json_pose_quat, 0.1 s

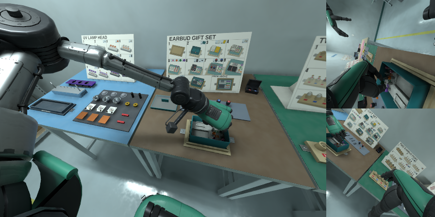R 302 -422 235, 0 0 -100, 98 21 0, 96, tips 15 -12 123, 21 106 124, 4 106 125, -13 107 122, -28 104 102. L 450 -44 68, 46 -18 -87, 30 95 -4, 2, tips 15 -35 125, 16 -60 126, 6 -44 72, -10 -40 65, -22 -39 58. Base. Camera 170 32 424, 62 30 -72, 36 -93 -8
{"right": {"position": [0.302, -0.422, 0.235], "rotation": [0.000, 0.627, 0.779, 0.000], "gripper": 0.096, "thumb": [0.015, -0.012, 0.123], "index": [0.021, 0.106, 0.124], "middle": [0.004, 0.106, 0.125], "ring": [-0.013, 0.107, 0.122], "little": [-0.028, 0.104, 0.102]}, "left": {"position": [0.450, -0.044, 0.068], "rotation": [0.250, 0.145, 0.956, -0.057], "gripper": 0.002, "thumb": [0.015, -0.035, 0.125], "index": [0.016, -0.060, 0.126], "middle": [0.006, -0.044, 0.072], "ring": [-0.010, -0.040, 0.065], "little": [-0.022, -0.039, 0.058]}, "base": [0.000, 0.000, 0.000]}

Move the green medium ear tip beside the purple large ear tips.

{"left": {"position": [0.452, -0.052, 0.069], "rotation": [0.244, 0.215, 0.942, -0.075], "gripper": 0.000, "thumb": [0.015, -0.036, 0.124], "index": [0.016, -0.058, 0.125], "middle": [0.006, -0.044, 0.073], "little": [-0.021, -0.039, 0.058]}}
